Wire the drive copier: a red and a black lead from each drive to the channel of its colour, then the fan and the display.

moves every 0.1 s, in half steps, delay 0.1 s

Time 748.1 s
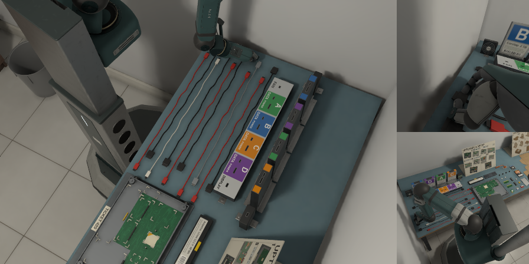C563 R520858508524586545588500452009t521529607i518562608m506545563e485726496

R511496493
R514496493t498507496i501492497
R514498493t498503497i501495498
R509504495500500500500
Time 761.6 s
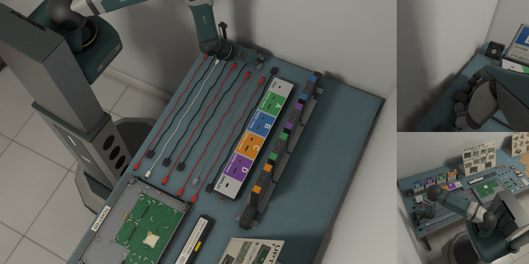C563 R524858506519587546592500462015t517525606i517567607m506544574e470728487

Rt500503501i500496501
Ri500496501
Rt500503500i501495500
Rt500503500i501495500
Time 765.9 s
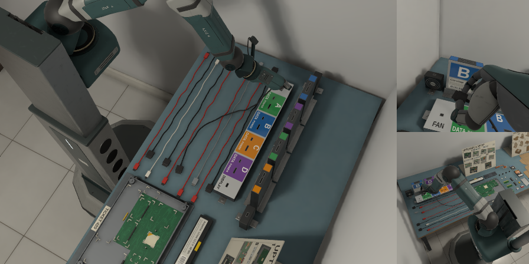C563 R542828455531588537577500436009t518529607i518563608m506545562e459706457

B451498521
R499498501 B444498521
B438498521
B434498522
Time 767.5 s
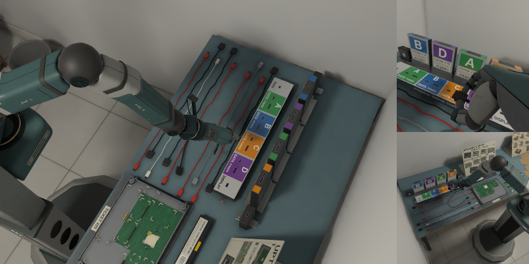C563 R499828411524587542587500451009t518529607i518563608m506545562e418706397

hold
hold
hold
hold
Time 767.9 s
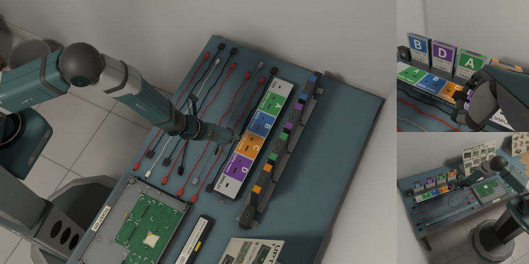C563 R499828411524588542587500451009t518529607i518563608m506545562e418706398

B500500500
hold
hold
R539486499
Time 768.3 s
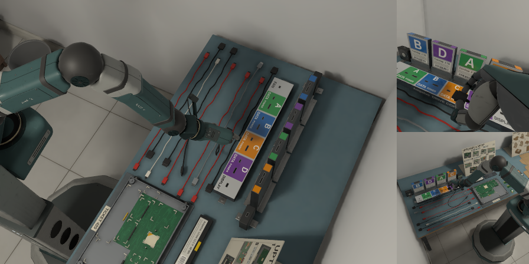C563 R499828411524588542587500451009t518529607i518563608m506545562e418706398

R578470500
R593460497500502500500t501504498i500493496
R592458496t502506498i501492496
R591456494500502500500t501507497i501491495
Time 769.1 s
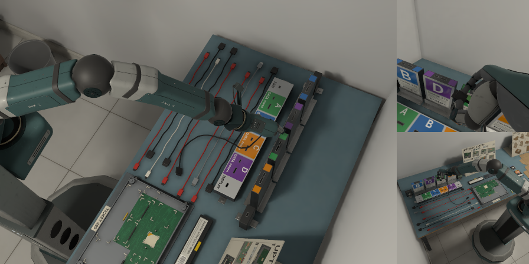C563 R537813409523588542586501450009t519529607i518563608m506545562e424721396

R563508491501502497500
R536526493
R512534497
R502524499t500509496i502489495
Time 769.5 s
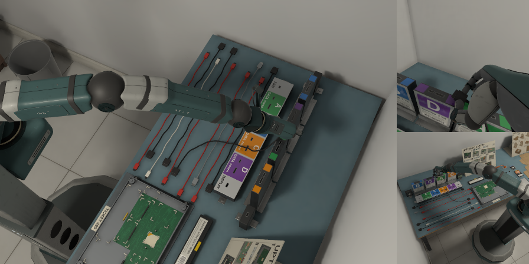C563 R545818408524588541586500449009t519529607i518563608m506545562e426735396

Rt500505498i501493497
Rt500504498i501494497
hold
Rt500503498
R497504499497496502500i501495498
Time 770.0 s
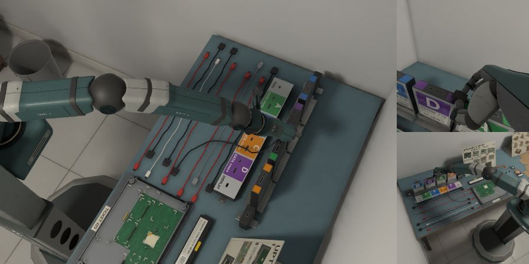C563 R545819408525588541586500449009t519529607i518563608m506545562e427736396

R497510499493494504500t499502499i500496498m500500501
R499510498500500500500t499501499m500499503
R500506500510508494500i500497498m500499504
R500500500514514489500
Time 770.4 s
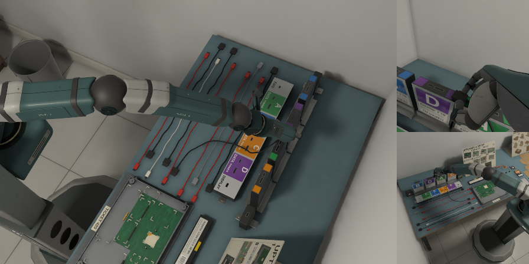C563 R545820408526587542586500448009t519529607i518563608m506544565e427737396

R498502501517514489500m500500502
R497506499519516488500m500500502
R500506500519516485500
R500510500512510490500
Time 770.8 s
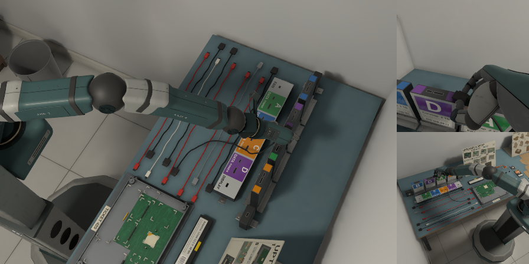C563 R545821408539578549579499439009t518529606i518563608m506544568e426735396

R500512500
R500514500
R500514500
Rt499502499
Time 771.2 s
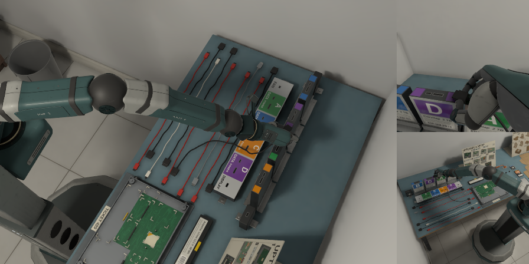C563 R546822408541576550578499438009t519529606i518563607m506544568e427736396

Ri501496500m500500499
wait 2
R498510501i500496499m500500499
R498508501t499506497i501493497
Rt500511495i502488494
R498504501t500515493i503484492m500500498
R498502501t500515493
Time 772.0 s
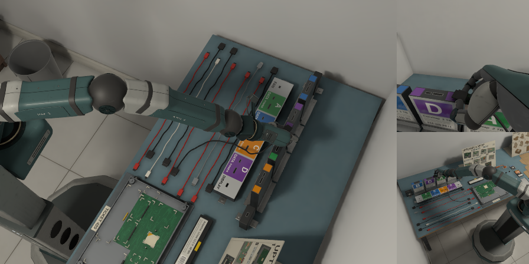C563 R546822408541576550578499438008t519530606i518563608m506544566e427735395

Rm500500497
Rt500516493i501483491m500501498
R501502502500500500500
hold
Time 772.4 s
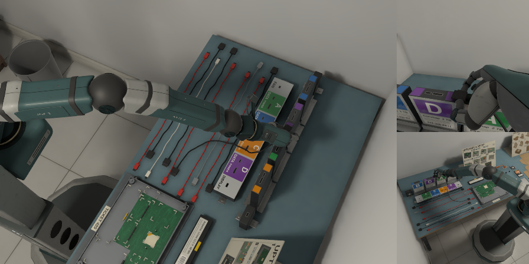C563 R545821408541576550578499438008t518530606i519563608m506545563e426735395

hold
R497486502
R495468503
R487448509493494500500t501514493i503485492m500500499
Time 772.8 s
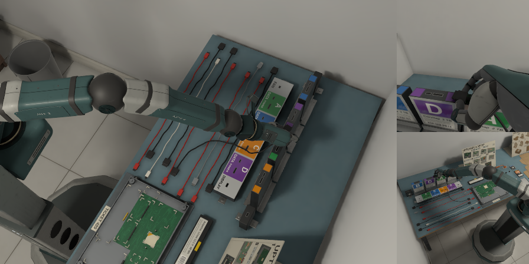C563 R545819408541576550578499438008t518530607i518562608m506545563e426732396

R475442513486488500500t501510495i502489494
R471446514480482499500t500507497i501491496
R468456513474478500500t501508496
R467464512471476499500t501507497
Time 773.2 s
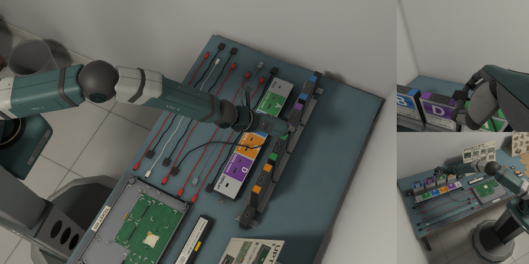C563 R540809410537581545584492446009t518530607i518562609m506545562e423718397

R469466511471476499500
R467468512472476497500t500507497
R466470510472476497500
R465470508471476499500
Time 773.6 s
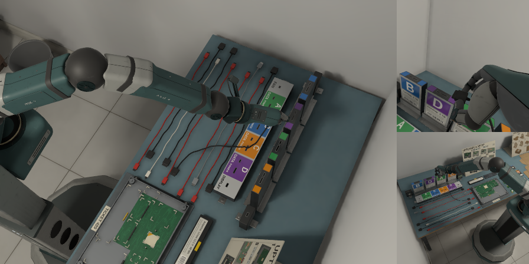C563 R533802412532589532592480465009t518530607i518562609m506545562e418707398

R462470508471476499500
R460470509470476498500t500508496i502490495
R459472507472476497500t500507497i502491496
R460472504473476498500
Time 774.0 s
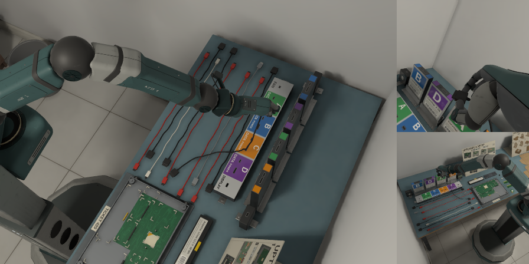C563 R525795412529594518595473487009t518530607i518562609m506545562e413698398

R460474504471476499500
R464480504470476498500
R470488505472476497500
R478498507472478497500
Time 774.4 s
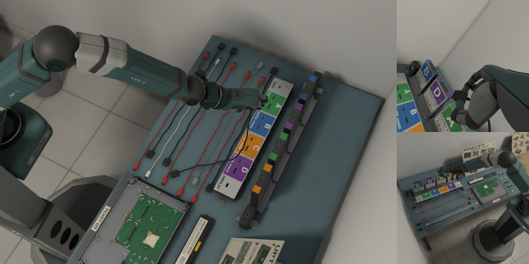C563 R517791412529596502595471510009t518530607i518562609m506545562e407691399

R485506507472476497500
R495516510472476497500
R503526512473476498500
R513536513472476497500
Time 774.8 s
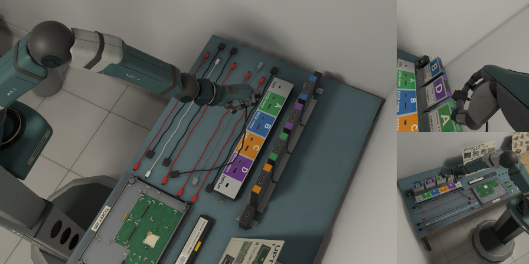C563 R514793414533594487591473532009t518530607i518562609m506545562e408691401

R520544513472476497500
R524552515473476496500
R524556518472476494500
R524558518472476494500t501509496i502489494
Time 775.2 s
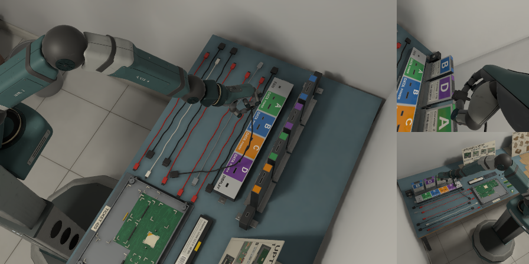C563 R519802416538589474583479552009t518530607i518562609m506545562e414701403

R522558519472476494500t500508497i501490495
R519558519472476494500
R519558519472476494500
R516560518472476494500t501507497i502491496
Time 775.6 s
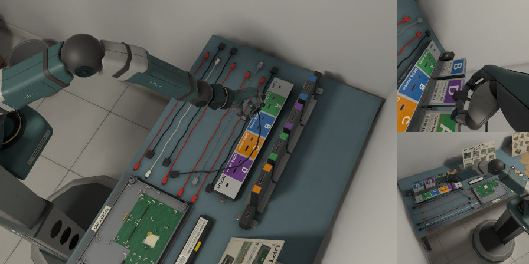C563 R524815419547580464571489570009t518530607i518562609m506545562e420712406

R514560517472476494500t501508496i502490495
R512560519472476494500
R510562520472476494500t500507497i501491496
R507566519472476494500
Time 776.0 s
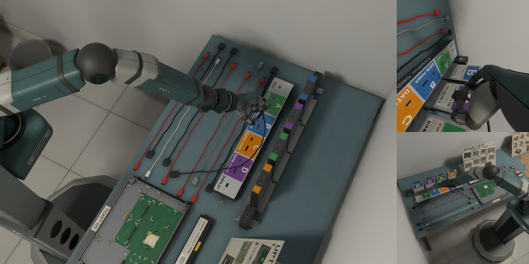C563 R527827423557570458557503582009t518530607i518562609m506545562e423725409

R505566518474478493500
R501558513482486495500i502491495
R499548506492494498500
R499528503497498499500
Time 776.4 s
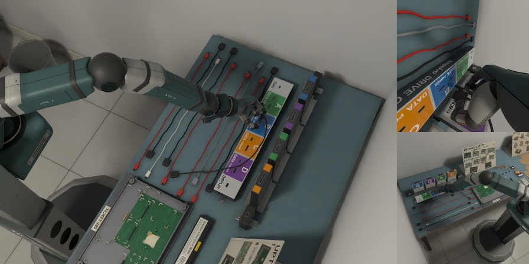C563 R529840426566561455546514587009t518530607i518562609m506545562e425737411

hold
hold
hold
hold
R500504496
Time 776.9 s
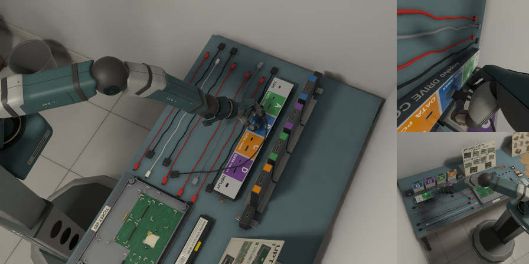C563 R529842426566560456546514588009t518530607i518562609m506545562e425738411

R498510494499500498500
R498508494
hold
hold
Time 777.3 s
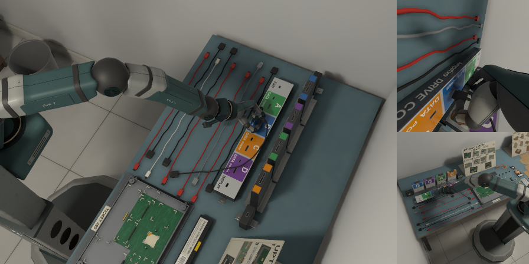C563 R529844425566560455546514588009t518530607i518562609m506545562e425739410

hold
R500504500499500503500
R500506500
R498504501499500503500
R498504501
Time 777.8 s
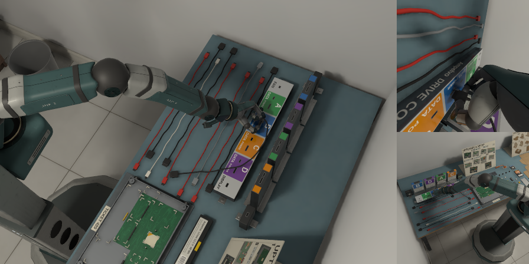C563 R529845425566561455546515588009t518530607i518562609m506545562e425740410

R498502501
R497502502
R495502503t501509496i502489495
R495502503t501508496i502490495
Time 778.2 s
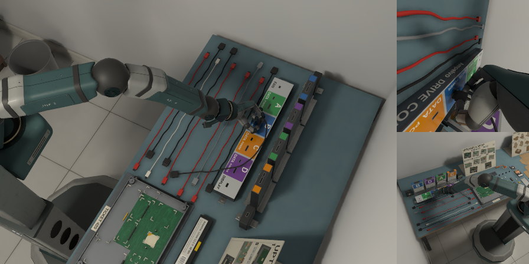C563 R528845425565561455546515588009t518530607i518562608m506545562e425740411

R498504501t501509496i502489494
R502504499t501511495i502487493
R503504498t501513494i502486492
Rt502514493i503485491
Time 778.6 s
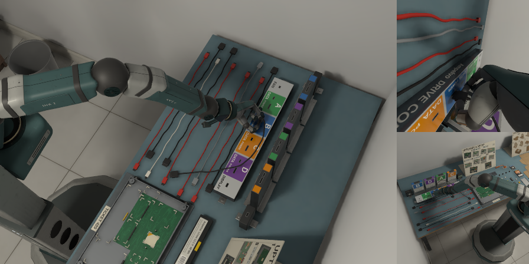C563 R528845425565561455546515588009t518530607i518562608m506545562e425740411

Rt502516492i504483490
R501504502
R499506503
R499504503
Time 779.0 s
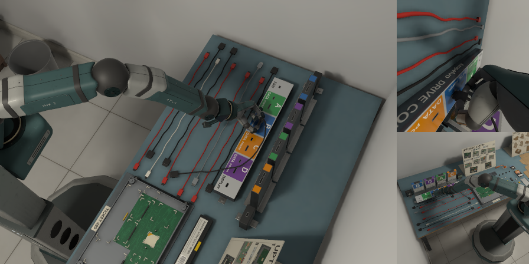C563 R528845426565561455546515588009t518530607i518562608m506545562e425740411

R499502503500500500500
hold
hold
R500502500
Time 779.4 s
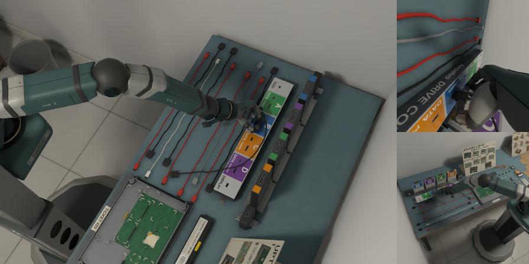C563 R528845426565561455546515588008t517530607i518562608m506545562e425740411

hold
hold
R501502502
hold
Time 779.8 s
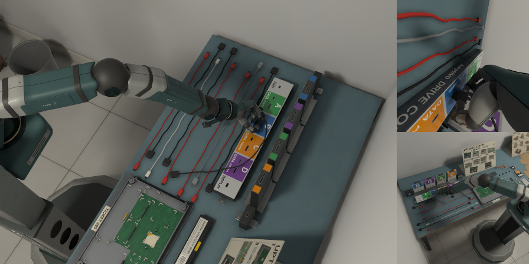C563 R528845426565561455546515588008t517530607i518562608m506545562e425740411

R502502503501500502500
R503502505
R502504506500498496500
R500504504496496490500
